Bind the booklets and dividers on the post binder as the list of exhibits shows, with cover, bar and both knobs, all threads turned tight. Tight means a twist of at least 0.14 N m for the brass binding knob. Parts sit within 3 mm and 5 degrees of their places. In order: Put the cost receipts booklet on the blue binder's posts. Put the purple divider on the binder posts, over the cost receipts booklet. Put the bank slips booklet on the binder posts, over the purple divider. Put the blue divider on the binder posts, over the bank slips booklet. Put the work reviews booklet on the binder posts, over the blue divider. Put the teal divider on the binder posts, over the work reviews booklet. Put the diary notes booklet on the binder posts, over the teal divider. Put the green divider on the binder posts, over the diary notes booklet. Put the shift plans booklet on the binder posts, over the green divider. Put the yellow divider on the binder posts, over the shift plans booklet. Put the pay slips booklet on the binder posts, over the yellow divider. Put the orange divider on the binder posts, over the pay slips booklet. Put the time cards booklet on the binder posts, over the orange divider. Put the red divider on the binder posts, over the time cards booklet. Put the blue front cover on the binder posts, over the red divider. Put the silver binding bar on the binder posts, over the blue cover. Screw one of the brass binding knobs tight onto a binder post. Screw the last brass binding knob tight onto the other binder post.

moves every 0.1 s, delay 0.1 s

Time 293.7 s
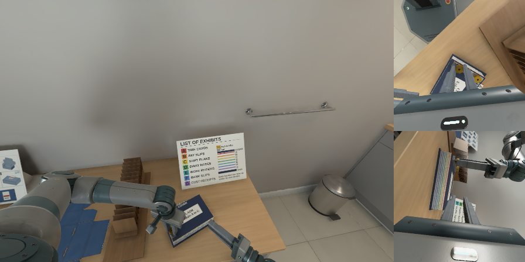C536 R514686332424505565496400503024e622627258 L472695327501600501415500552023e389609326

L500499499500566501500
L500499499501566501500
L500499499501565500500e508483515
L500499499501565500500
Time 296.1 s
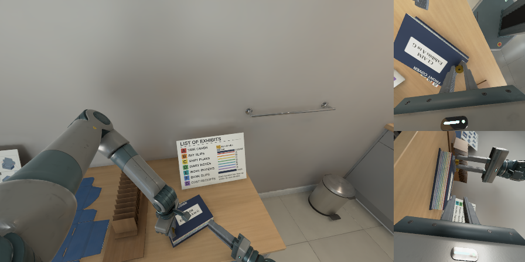C536 R514686331424505565496400503024e622627258 L472695327500600500471500404023e414572354

hold
hold
L500498499500500500511
hold
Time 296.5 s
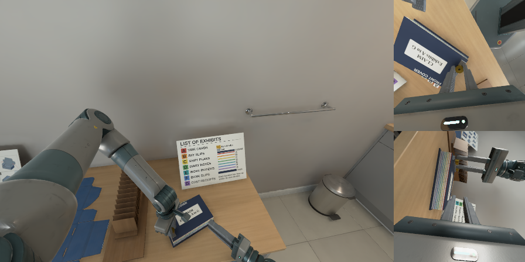C536 R514686331424505565496400503024e622627258 L472695327500600500471500404025e415572354

hold
hold
L500500499500492500500
L500500499500471500500
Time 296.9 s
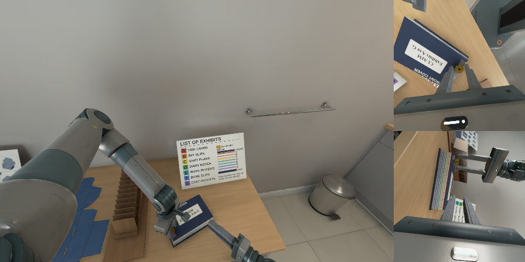C536 R514686331424505565496400503024e622627258 L472695327500600500472500404034e414572354

L500500498500451500500
L500499499500439500500
L500499498500435500500
L500499499500435500500
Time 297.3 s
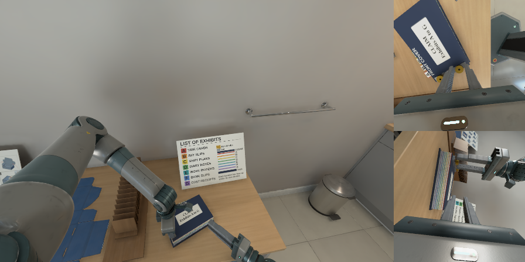C536 R514686331424505565496400503024e622627258 L472695327500600500535499406034e407579350

L500499499500434500500
L500499500501434500500
L500499499501434500500
L500500499500435500500
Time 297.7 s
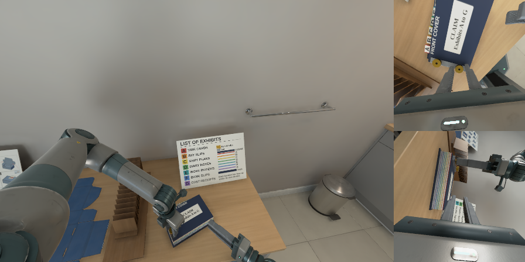C536 R514686331424505565496400503024e622627258 L472695327500600500595500468034e400587345

L500500499500435499500
L500500499500435499500e489517487
L500499499500434500500
L501499499500434500500
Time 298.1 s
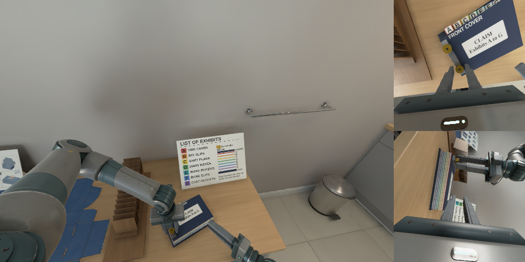C536 R514686332424505565496400503024e623627258 L472695327501600500594499535034e395593340

L501499499500434500500
L500499499500434500500
L500499499500435500500
L500499499500435500500e495515488
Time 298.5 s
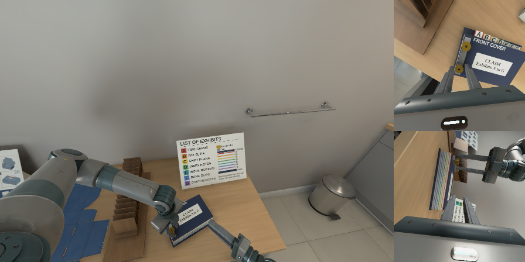C536 R514686332424505565496400503024e622627258 L472695327501600500541500591034e392599335

L500500499500435500500
L500500499500434500500
L500500498500434500500
L500499499500434500500
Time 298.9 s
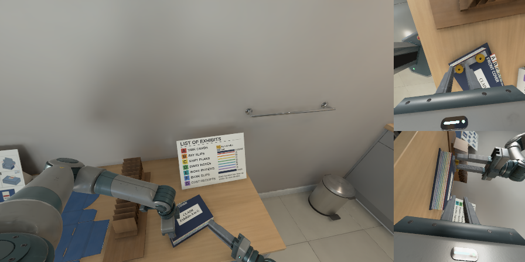C536 R514686332424505565496400503024e622627258 L472695327500600500465500594034e390605330

L501499499500434500500e497516487
L501499499500434500500
L500499499500435500500
L500499498500435500500
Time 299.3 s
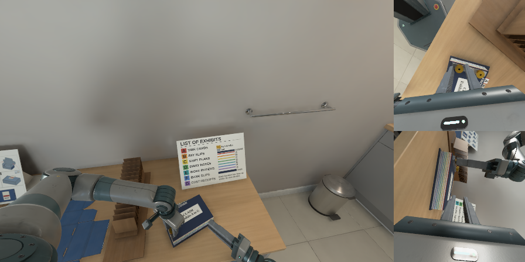C536 R514686332424505565496400503024e622627258 L472695327500600500409500541034e389611325

L500499499500435500500e498516485
L500499499500434500500
L500500499500442500500
L500500499500462500500
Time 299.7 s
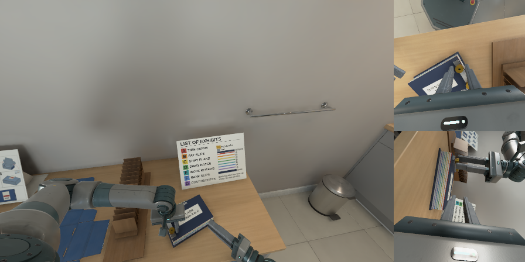C536 R514687332424505565496400503024e622627258 L472695327500600500406500467034e388617319

hold
hold
L500499499501500500483
hold
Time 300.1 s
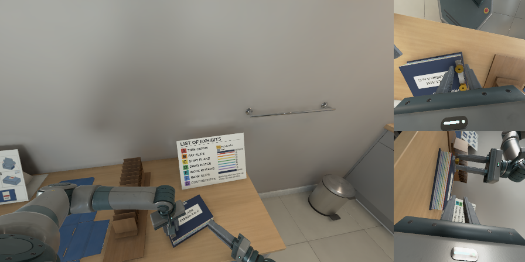C536 R514687332424505565496400503024e622627258 L472695327500600500412500453023e388618318

hold
L500499498500500500500
L500499498500508500500
L500499498500529500500
L500499498500551500500e502485516
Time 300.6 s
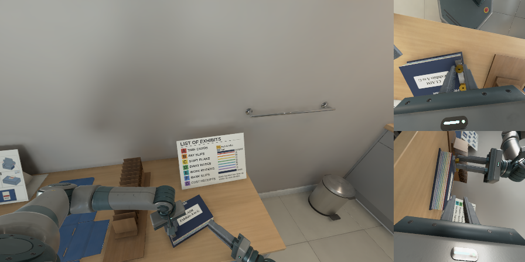C536 R514687332424505565496400503024e622627258 L472695327500600500410500457023e388617319

L500499498500564500500
L500499498500568500500
L500499499500568500500
L500499499501569500500e505481518
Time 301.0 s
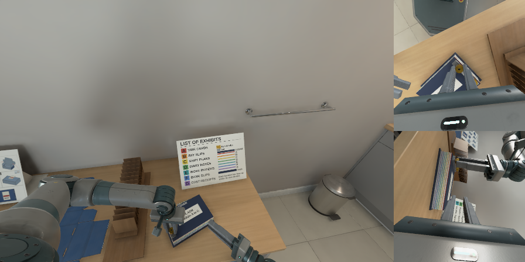C536 R514686332424505565496400503024e622627258 L472695327501600500404500528023e389611324

L500499499501569500500
L500499499501569500500
L500499499501568501500
L500499499501568501500
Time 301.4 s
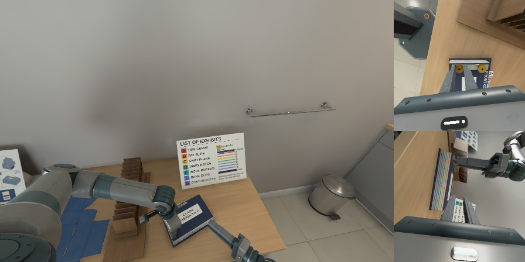C536 R514686332424505565496400503024e622627258 L472695327501600500456500590023e390605330

L500499499501569501500e508482517
L500499499501569500500
L500499499501569500500
L500499499501568500500
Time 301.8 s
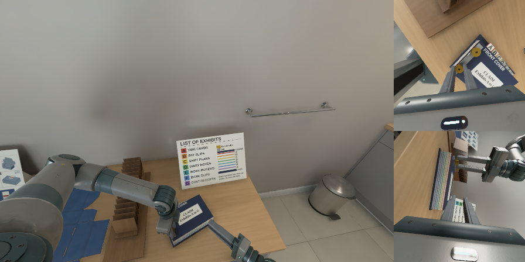C536 R514686332424505565496400503024e622627258 L472695327501600500545500590023e392599335

L500499499501568500500
L500499499501569500500e512480516
L500499499501569500500
L500498499501569500500
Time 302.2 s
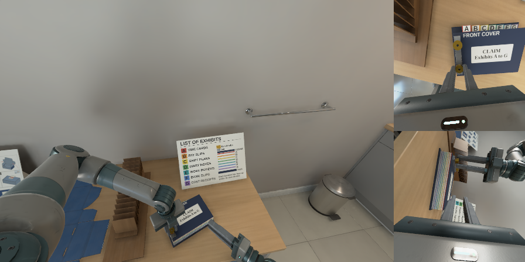C536 R514686332424505565496400503024e622627258 L472695327501600500592499538023e396592340

L500498499501569500500
L500498499501569500500
L500498499501569500504
L500499499500561500500e519478516
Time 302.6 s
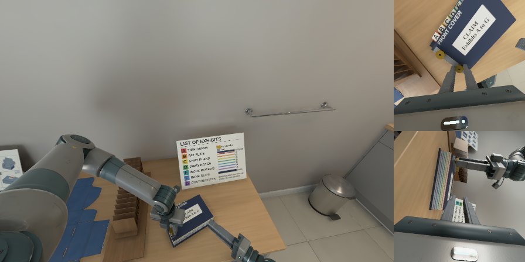C536 R514686331424505565496400503024e622627258 L472695327501600500591499459026e400586345

L500499499500540500500
hold
hold
hold
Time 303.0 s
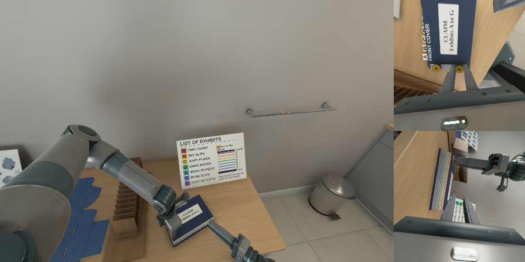C536 R514686331424505565496400503024e622627258 L472695327501600500565499424024e403582348

hold
hold
hold
L500499499500501501526
hold
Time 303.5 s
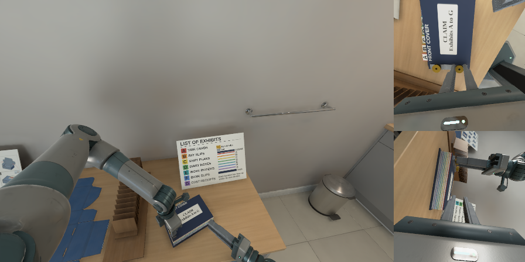C536 R514686331424505565496400503024e622627258 L472695327501600500564499423037e403582348

hold
hold
L501495499500499500500
L501487499500496500500
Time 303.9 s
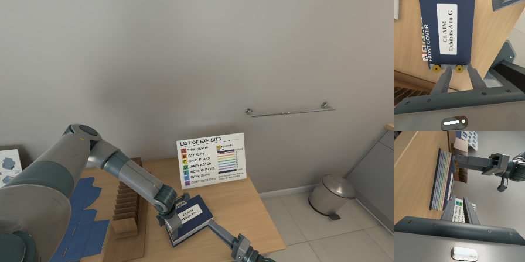C536 R514686331424505565496400503024e622627258 L472695327500600500564500423050e404582348

L501476499500493499500
L500463497500489500500
L500454493500486500500
L503447487500484500500
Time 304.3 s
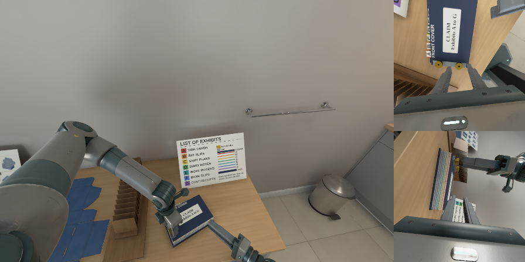C536 R514686331424505565496400503024e622627258 L472684326501600500572499431050e400577348

L504448479500484500500
L506452474500485500500
L506460472500487501500
L505470476500491501500
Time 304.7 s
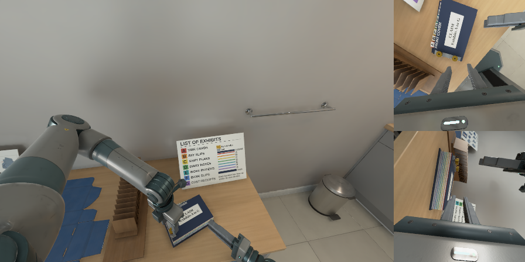C536 R514686332424505565496400503024e622627258 L474668319501600500584499445050e399572348

L504480482500494501500
L502489490
hold
hold
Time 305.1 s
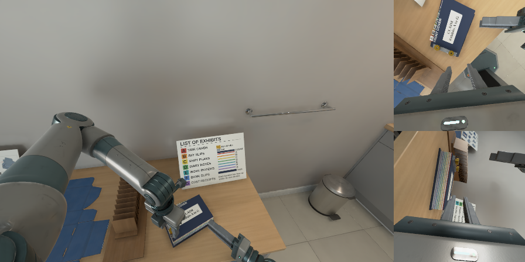C536 R514686332424505565496400503024e622627258 L475662315500600500586500450050e401571350

hold
hold
hold
L500500499
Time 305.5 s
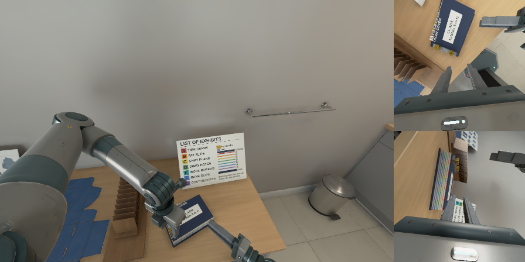C536 R514686332424505565496400503024e622627258 L475662315500600500586500450050e402571350

hold
hold
hold
hold
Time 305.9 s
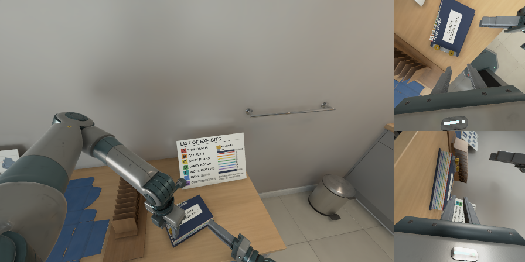C536 R514686332424505565496400503024e622627258 L475663315500600500586500450050e402571350

done
